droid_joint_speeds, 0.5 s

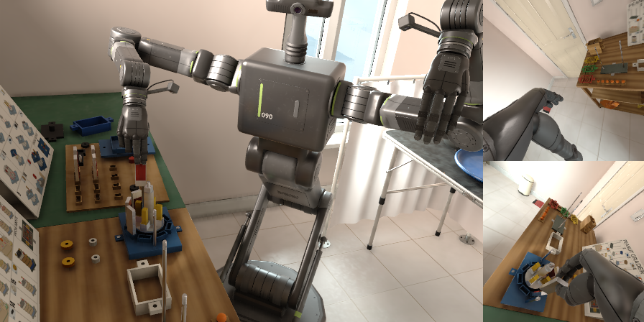R joints 129 74 -120 122 91 -53 15, 427 -264 213, 1 0 -100, 84 55 1, 5, tips 15 36 124, 24 56 125, 7 56 125, -10 43 56, -22 41 51. L joints 111 61 -47 91 80 -115 24, 419 396 478, 0 0 -100, -100 0 0, 96, tips 15 12 123, 21 -106 124, 4 -106 125, -13 -107 122, -28 -104 102. Torso joints 274. Base. Camera 1345 381 816, -82 -32 -47, -40 91 8

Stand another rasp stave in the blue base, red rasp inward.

[-0.33, -0.05, -0.12, 0.29, -0.87, 0.13, 0.90, 1.00, 0.000, 0.000, 0.000, 0.000, 0.000, 0.000, 0.000, 0.000, 0.000, 0.000, 0.000, 0.000, 0.000, 0.000, 0.000, 0.00, 0.00, 0.00, 0.00, 0.00, 0.00, 0.00, 0.00, 0.000, 0.000, 0.000, 0.000, 0.000, 0.000, 0.000, 0.000, 0.000, 0.000, 0.000, 0.000, 0.000, 0.000, 0.000, 0.000, 0.000, 0.000, 0.000]
